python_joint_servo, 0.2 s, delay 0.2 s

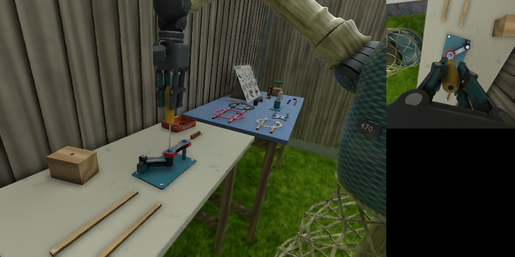R joints 136 33 46 113 -58 -65 0, 663 -118 232, 0 0 -100, 85 -53 0, 24. Torso joints 593. Camera 609 415 369, -2 -93 -38, -100 0 6
arm.servo_j([2.367, 0.568, 0.807, 1.971, -1.014, -1.131, 0.008])
arm.gripper.move(0.024)
torso.move(0.593)

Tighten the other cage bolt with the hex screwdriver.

arm.servo_j([2.471, 0.461, 0.652, 1.973, -0.881, -1.004, 0.805])
arm.gripper.move(0.000)
